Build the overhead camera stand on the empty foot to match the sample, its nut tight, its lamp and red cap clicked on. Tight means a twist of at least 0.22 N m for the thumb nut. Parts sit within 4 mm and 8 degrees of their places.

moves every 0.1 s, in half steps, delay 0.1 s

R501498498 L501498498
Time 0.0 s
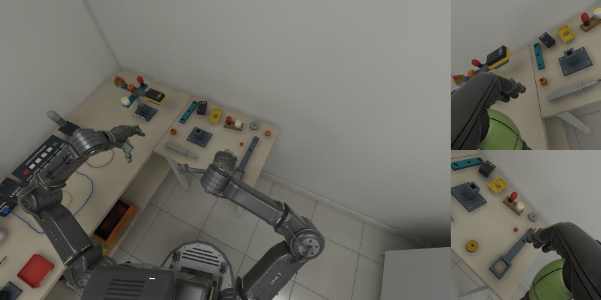C561 R492678331500600500519500598096t515488623i521606624m504606625r487607622l472604602e551655271 L408672353501600500481500402096t515512623i521394624m504394625r487393622l472396602e347665300

R501494498 L501494498
R502486497e500488500 L502486497e500488500
R500474496e500474500 L502472497e500474500
R502462497e500462500 L502460497e500464500
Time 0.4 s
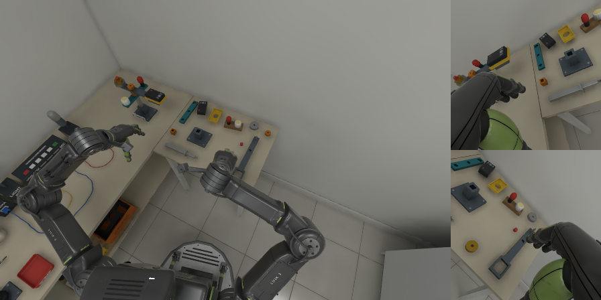C561 R492676331501600499519501598096t515488623i521606624m504606625r487607622l472604602e551654271 L408670353501600500481500402096t515512623i521394624m504394625r487393622l472396602e347664300

R501452498e497458501 L501452498e502458501
R501446498e497456501 L501446498e503454502
R499452497e497456501 L499452497e502456501
R501458498e500458500 L500456496e500460500
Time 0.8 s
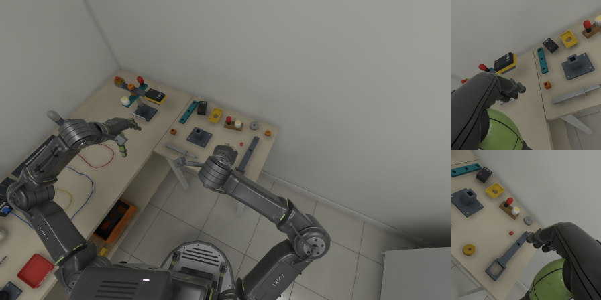C561 R492666331500600499519501598096t515488623i521606624m504606625r487607622l472604602e551645271 L408660354501600500481500402096t515512623i521394624m504394625r487393622l472396602e347655300

R501458498e500460500 L502458497e500460500
R502456497e500460500 L501456498e502460501
R502460497e502462501 L501460498e500460500
R502460497e502462501 L502460497e500460500
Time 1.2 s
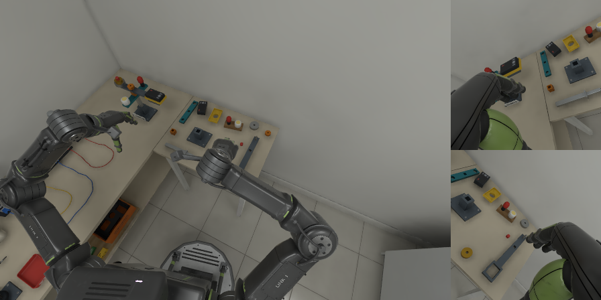C561 R492657331501600499519501598096t515488623i521606624m504606625r487607622l472604602e551635271 L408651354501600500481500402096t515512623i521394624m504394625r487393622l472396602e347646300

R501458498e499460502 L502458497e500460500
R499458497e499460502 L499456497e500460500
R500458496e499460502 L499456497e502460501
R502458497e500460500 L501456498e502460501
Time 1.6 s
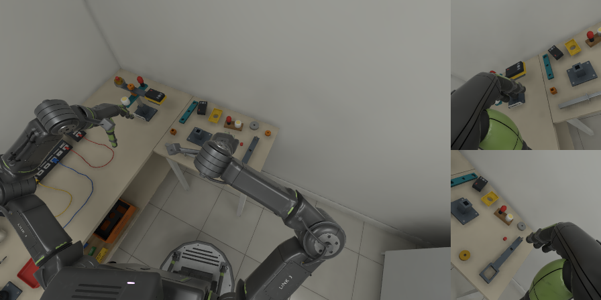C561 R492648331501600499519501598096t515488623i521606624m504606625r487607622l472604602e551627271 L408642353501600500481500402096t515512623i521394624m504394625r487393622l472396602e347637300

R502458497e500460500 L502460497e502460501
R501460498e499462502 L502460497e500462500
R501464498e501464503 L502462497e499464502
R501470498e503466502 L501470498e497466501
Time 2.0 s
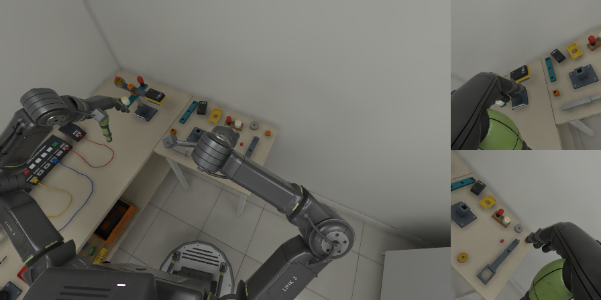C561 R492640331501600499519501598096t515488623i521606624m504606625r487607622l472604602e551618271 L408634353501600500481500402096t515512623i521394624m504394625r487393622l472396602e347628300

R502482497e503478502 L501482498e496478500
hold
R500498496
hold
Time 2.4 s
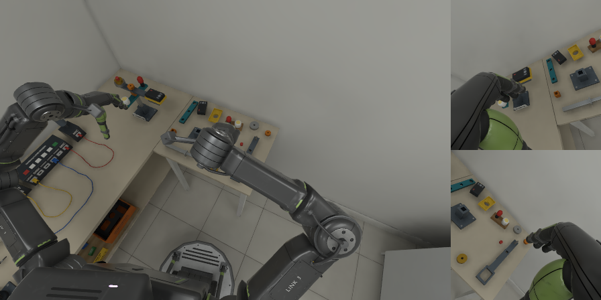C561 R492637331501600499519501598096t515488623i521606624m504606625r487607622l472604602e551613271 L408631354501600500481500402096t515512623i521394624m504394625r487393622l472396602e347623300

hold
hold
B502500500
B507501499
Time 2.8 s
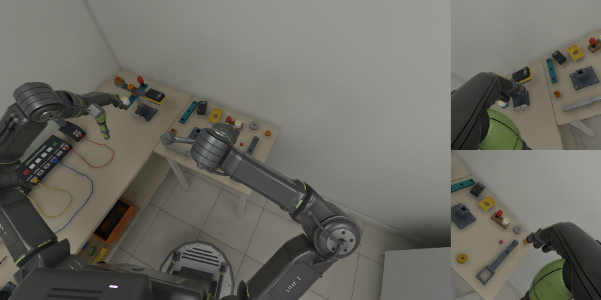C561 R492637330501600499519500598096t515488623i521606624m504606625r487607622l472604602e551613271 L408631354501600500481500402096t515512623i521394624m504394625r487393622l472396602e347623300

L501498498 B515503498
B524504497
B533505496
B540507494
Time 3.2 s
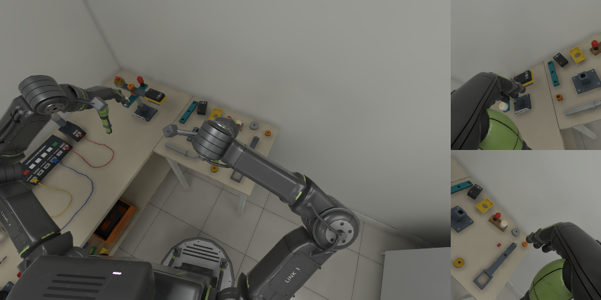C561 R493636337501600500520500598096t515488623i521606624m504606625r487607622l472604602e552613277 L409630360501600501480501402096t515512623i521394624m504394625r487393622l472396602e347623307

B545508494
B549508493
B552508493
B553509493
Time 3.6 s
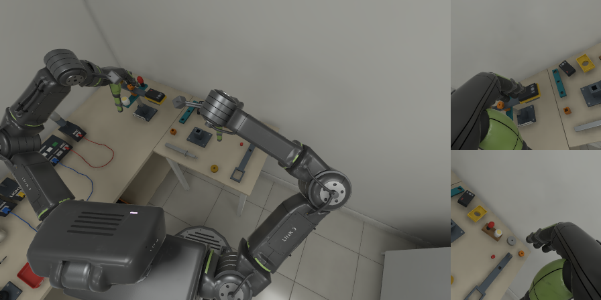C561 R496637358501600499522501598096t515488623i521606624m504606625r487607622l472604602e553613294 L413631383501600500478500402096t515512623i521394624m504394625r487393622l472396602e349623328

B553509493
B552508493
B550508493
B545507494
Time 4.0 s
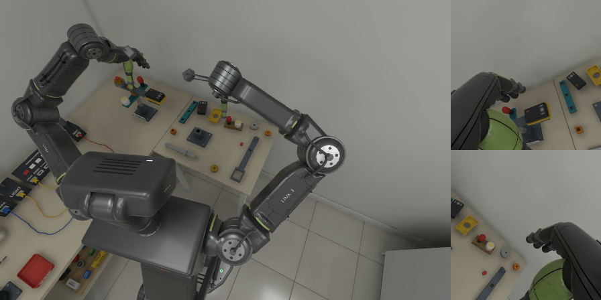C561 R500637380501600499524501597096t515488623i521606624m504606625r487607622l472604602e556613315 L417631407501600500476500403096t515512623i521394624m504394625r487393622l472396602e353623353

B540507495
B533506496
B526504496
B517502497
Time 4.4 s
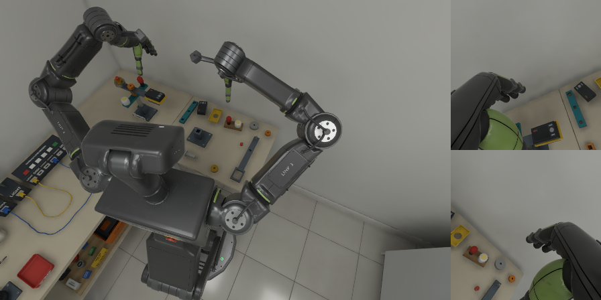C561 R503637396500600499525501597096t515488623i521606624m504606625r487607622l472604602e558613331 L421631424501600500475500403096t515512623i521394624m504394625r487393622l472396602e355623372

B509501499
hold
hold
hold
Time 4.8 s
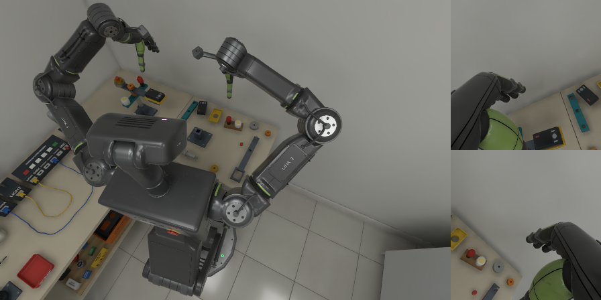C561 R504637398500600499526500597096t515488623i521606624m504606625r487607622l472604602e559613335 L422631427501600500475500403096t515512623i521394624m504394625r487393622l472396602e356623378

hold
hold
hold
hold
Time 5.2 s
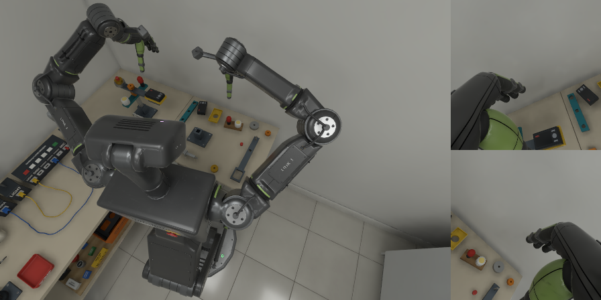C561 R504637399500600499526501597096t515488623i521606624m504606625r487607622l472604602e559613335 L421631427501600500475500403096t515512623i521394624m504394625r487393622l472396602e356623378

hold
hold
hold
L501498498
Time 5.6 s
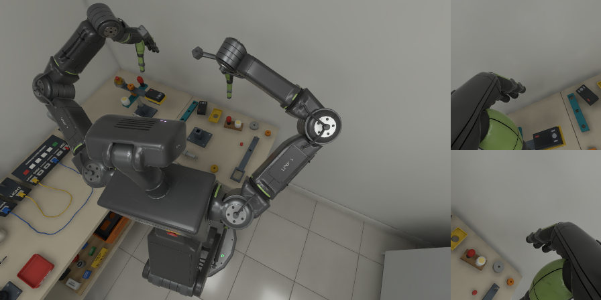C561 R504637398500600499526500597096t515488623i521606624m504606625r487607622l472604602e559613335 L422631427501600500475500403096t515512623i521394624m504394625r487393622l472396602e356623378

Li501500500r500511501l500502501
Li502500500m501500500r500542494l502524507
Li502500500m502500500r502563467l506554496
Lr503550448l507560468
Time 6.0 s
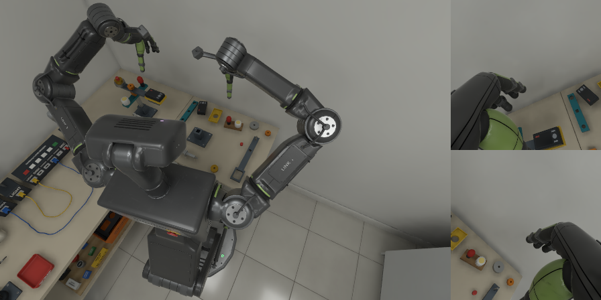C561 R504637399500600499526501597096t515488623i521606624m504606625r487607622l472604602e559613335 L422631427501600500475500403096t515512623i522395624m505394625r487424620l473412608e356623378

Ll505537455
Ll501510466
Ll500500486
Lr500499495l500499494
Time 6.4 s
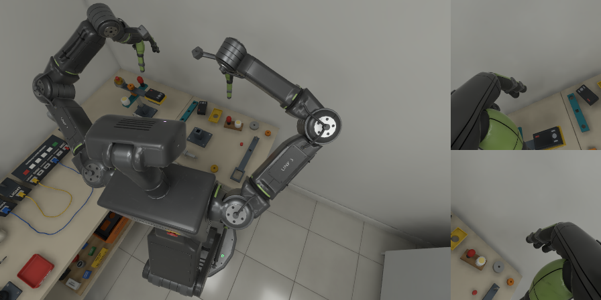C561 R504637399500600499526500597096t515488623i521606624m504606625r487607622l472604602e559613335 L422631427501600500475500403096t515512623i523394624m506394625r490461571l478462564e356623378

hold
Ri501500500r500489501l500498501
Ri502500500m501500500r500458494l502476507
Ri502500500m502500500r502437467l506446496
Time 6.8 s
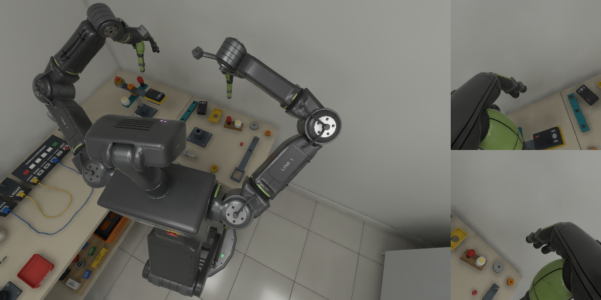C561 R504637399500600499526501597096t515488623i522605624m504606625r487599622l472602604e559613335 L422631427501600500475500403096t515512623i523394624m506394625r490460566l479461560e356623378

Rm502500500r503451448l507440468
Rl505463455
Rl501490465
Rl500500486
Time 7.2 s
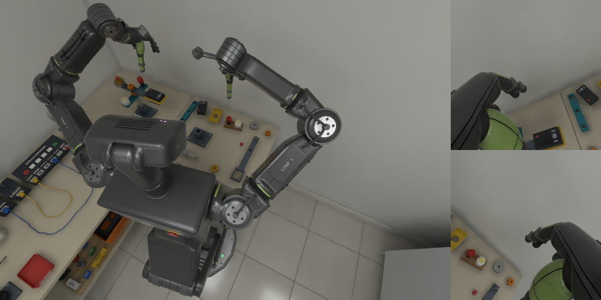C561 R504637399500600499526500597096t515488623i523606624m506606625r490540572l479538570e559613335 L422631427501600500475500403096t515512623i523394624m506394625r490460566l479461560e356623378

Rr500500495l500501494
R499500497
R495506497497500505500
R489516496495500513500
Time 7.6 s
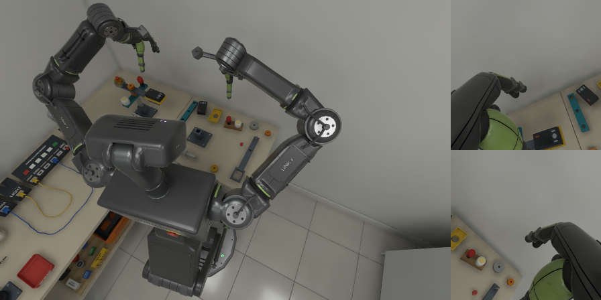C561 R503637399500600499526501597096t515488623i523606624m506606625r490540567l479539560e559613336 L422631427501600500475500403096t515512623i523394624m506394625r490460566l479461560e356623378

R480526495493500521500
R469536494490500531500e511524504
R460542489484502541500e514528503
R450546483477504549500e518536505
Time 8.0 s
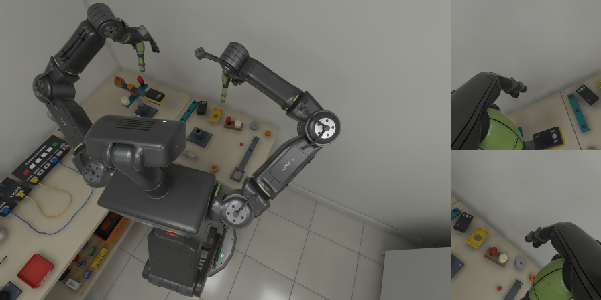C561 R497644398481598492525512596096t515488623i523606624m506606625r490540566l479539560e560617337 L422631427501600500475500403096t515512623i523394624m506394625r490460566l479461560e356624378

R441544478473508556500e518544508
R433534476470514561500e517544507
R422516475467518566500e512540507
R415498475463520571500e509536508
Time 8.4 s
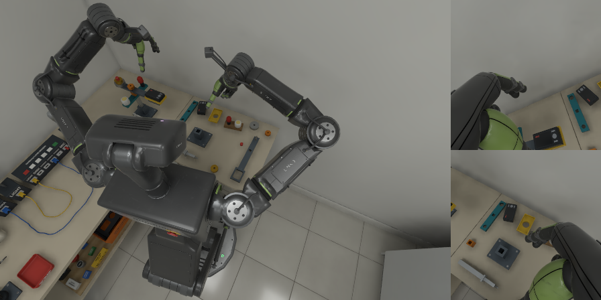C561 R482652393441578477521542589096t515488623i523606624m506606625r490540566l479539560e564625338 L422631427501600500475500403096t515512623i523394624m506394625r490460566l479461560e356623378

R416482478455524576500e507536508
R420468483447530578500e508536507
R430458490437534579500e504540509
R443450500427536581500e504542509
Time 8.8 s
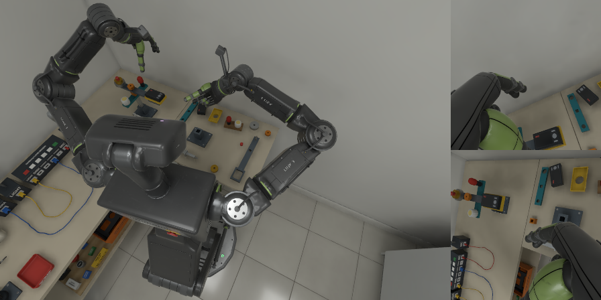C561 R462645389406524475502577564096t515488623i523606624m506606625r490540566l479539560e566633339 L422631427501600500475500403096t515512623i523394624m506394625r490460566l479461560e356623378

R460446514417538582500e505546507
R476448530408540582500e507544504
R495458545401540582500e505544503
R511470559396540579500e502546505
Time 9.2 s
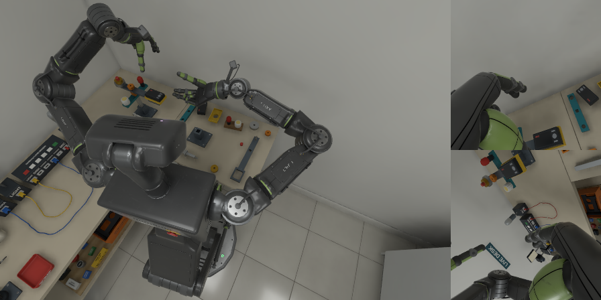C561 R454632396410459511460591513096t515488623i523606624m506606625r490540566l479539560e567641341 L422631427501600500475500403096t515512623i523394624m506394625r490460566l479461560e356623378

R519488568392538577500e498544508
R526506572392536577500
R533530571392536575500
R537554564391536572500
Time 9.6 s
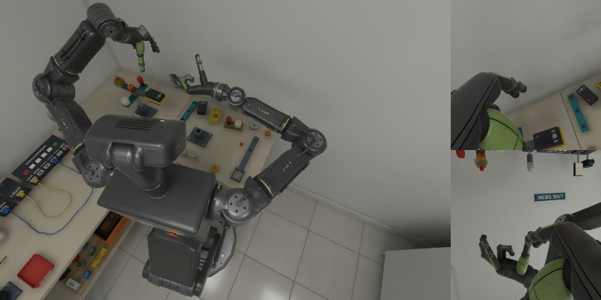C561 R460631414452452573415544473096t515488623i523606624m506606625r490540566l479539560e566650342 L422631427501600500475500403096t515512623i523394624m506394625r490460566l479461560e356623378

R539576557392538570500
R542594544396538568500e492534507
R539608529399540565500e495534504
R537618512404542561500e490530506
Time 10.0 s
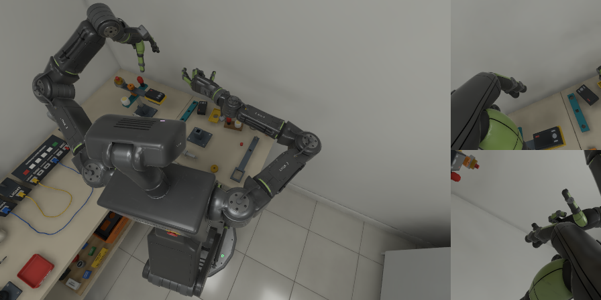C561 R470651426489510599403477492096t515488623i523606624m506606625r490540566l479539560e565656343 L421631427501600500475500403096t515512623i523394624m506394625r490460566l479461560e356623378

R533622494408544554500e494528503
R530618480415544546500e494524503
R526616466420544540500e491524504
R523606455428544535500e495520502
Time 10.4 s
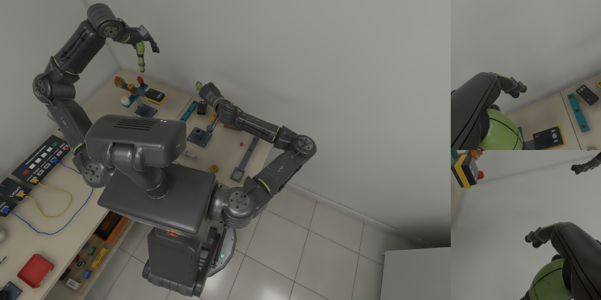C561 R477680424502569572424454547096t515488623i523606624m506606625r490540566l479539560e564663344 L421631427501600500475500403096t515512623i523394624m506394625r490460566l479461560e356624378

R519594449434542527500e495520502
R517582445443540521500e491518504
R515570444450536516500e495514502
R514558446455532511500
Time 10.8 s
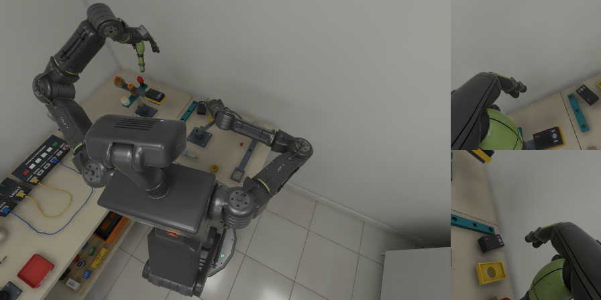C561 R481702411502595532453473584096t515488623i523606624m506606625r490540566l479539560e562667344 L422631427501600500475500403096t515512623i523394624m506394625r490460566l479461560e356623378

R513546452461528508500
R509536459470522504500
R507526467478518502500
R505516475486512501500
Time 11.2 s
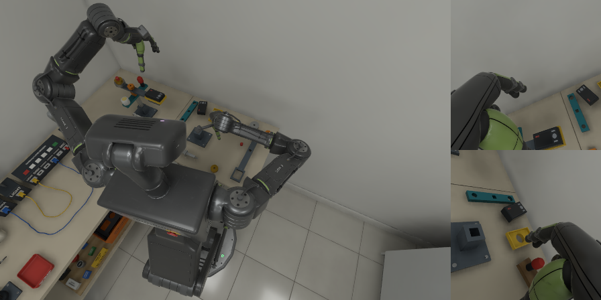C561 R483712401500600506472495596096t515488623i523606624m506606625r490540566l479539560e562670344 L422631427501600500475500403096t515512623i523394624m506394625r490460566l479461560e356623378

R503508486492506502500
hold
hold
hold
hold
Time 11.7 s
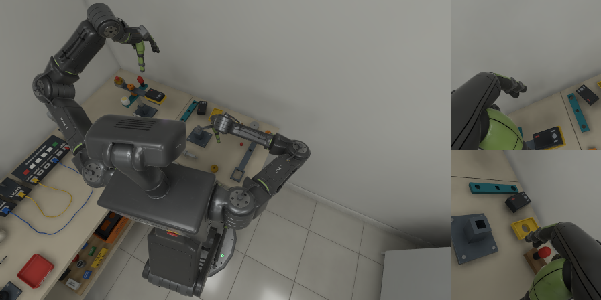C561 R484714398499600500476500597096t515488623i523606624m506606625r490540566l479539560e561671344 L422631427501600500475500403096t515512623i523394624m506394625r490460566l479461560e356623378

R502498497
R503496495
hold
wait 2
R501518498 L504522489500502500500t500489501i500515501m500512500
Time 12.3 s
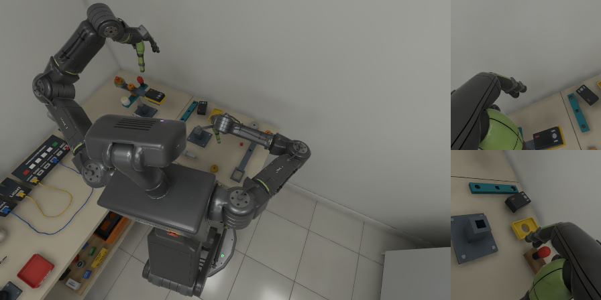C561 R484713398500600500476500597096t515488623i523606624m506606625r490540566l479539560e562671344 L422631427501600500475500403096t515512623i523394624m506394625r490460566l479461560e356623378

R502540497499500497500 L505548480
R502548497 L506574473501504498500t500486501i501512500m500512500
R503538499500502500500 L509590468501506498500t500488500i501511500m500512500
R502522497 L511598465499506497500t500488500i500512500m500512500
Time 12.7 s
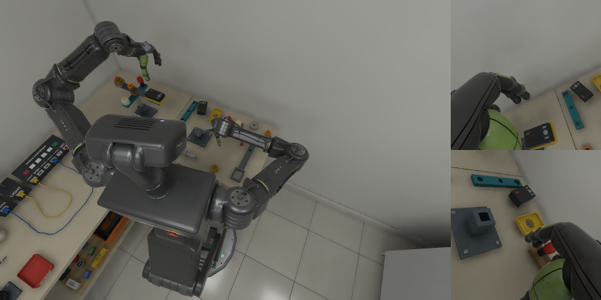C561 R484721398501600500476501597096t515488623i523606624m506606625r490540566l479539560e561675343 L423643423501600500472501404074t515498625i524411625m506407625r490460566l479461560e352628377

R502506497 L512598466t500488500i500512500m500512500e473538487
Re501494503 L514600467500504500500t500489500i500505500m500511500e476534489
L514600467500506500500t500496500i500505500m500505500e482538492
L513600468t500498500i500503500m500504500e485538494
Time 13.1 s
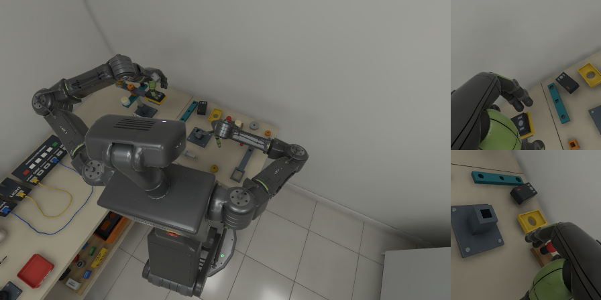C561 R484723398500600500477500597096t515488623i523606624m506606625r490540566l479539560e561676342 L425666416502600500469501405046t515484625i524423626m506423625r490460566l479461560e346637374

L515600469501504498500t500501500i500501500m500501500e491534495
L516600468501504498500t500491499i499504499m500506499r500500499l500500499
L514598467499504497500t500497500i500501500m500501500r499500500
L513598468t501489498i500505499m500505498r500500499
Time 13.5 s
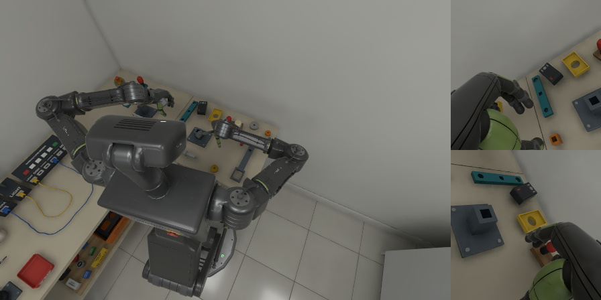C561 R485723398500600500477500597096t515488623i523606624m506606625r490540566l479539560e561676343 L428688410503600500466501406038t515480624i523427625m506427625r490460566l478461559e344645373

L515600469500504500500t500502500i500498500m501498500r500500501
L516600468501504498500l501500500
L516598468501504498500m500497501e511540509
L514598467501504498500e511540509
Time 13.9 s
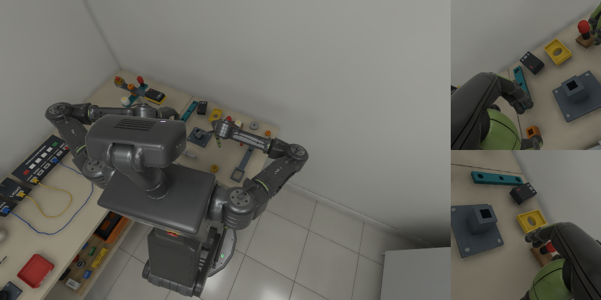C561 R485723398500600500477500597096t515488623i523606624m506606625r490540566l479539560e561676343 L431710404504600500464501407039t515480624i523426625m507426625r490460566l479461559e344655374

L512598463501504498500
L508594454501506498500
L503584449501508498500
L501566457501506498500r500500499
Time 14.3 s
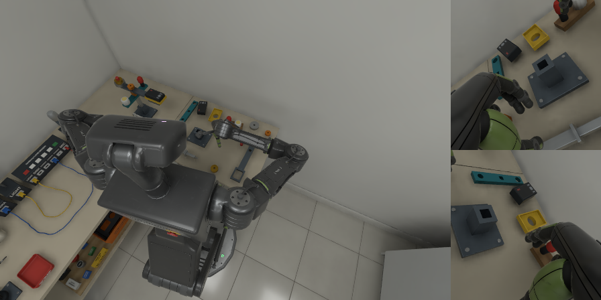C561 R485723398500600500477500597096t515488623i523606624m506606625r490540566l479539560e561676343 L433731395504600500460502408040t515481624i523426625m506425625r490460567l479461559e346665375

L500544472501504498500
L499522486
hold
L500498500
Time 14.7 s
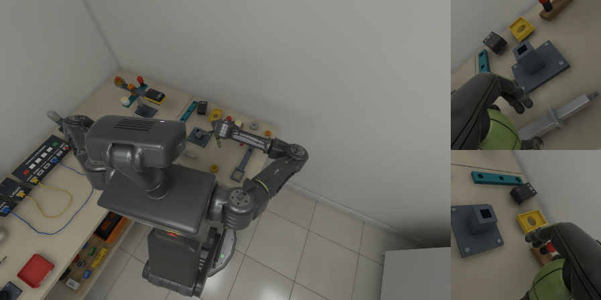C561 R485723398500600500477500597096t515488623i523606624m506606625r490540566l479539560e561676343 L433740390505600500457502410040t515481624i523426625m506425625r490460566l479461559e346671373

hold
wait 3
L502496497
hold
hold
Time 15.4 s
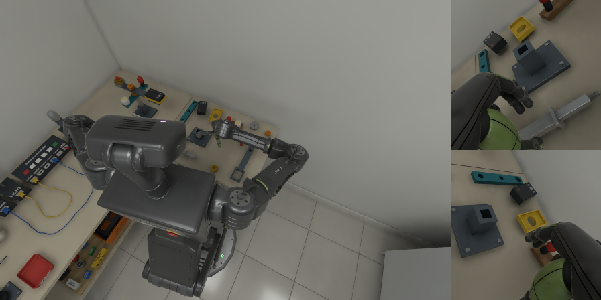C561 R485723398500600500477500597096t515488623i523606624m506606625r490540566l479539560e561676343 L433740390505600500458502409040t515481624i523426625m506425625r490460566l479461559e346671373

hold
L501518503499500502500t500495500i500504500m500505500
L501536507498498503500e515510511
L502544505i500504500m500505500
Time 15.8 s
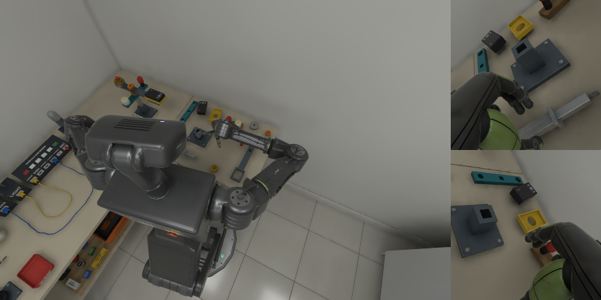C561 R485723398500600500477500597096t515488623i523606624m506606625r490540566l479539560e561676343 L433743391504600499458501409036t515479624i523428625m506428625r490460566l479461559e347672373

L501538503t500496500i500504500m500505500
L499528497m500505500
L502514497t500497500i500504500m500505500
L501506498t500497500i500504500m500505500
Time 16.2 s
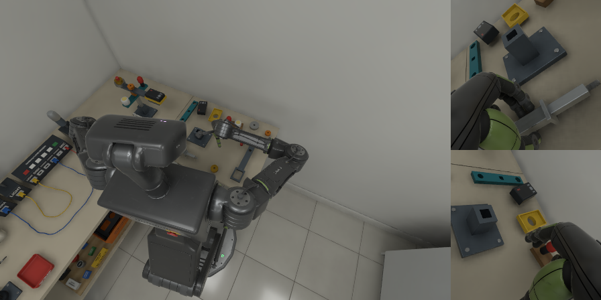C561 R485723398500600500477500597096t515488623i523606624m506606625r490540566l479539560e561676343 L433750392504600499458501409026t515474624i523432625m506434625r490460566l479461559e349675374

Lt500496500i500504500m500505500
Lt500496500i500504500m500505500
Lt500496500i500504500m500499500
Lt500501500i500504500
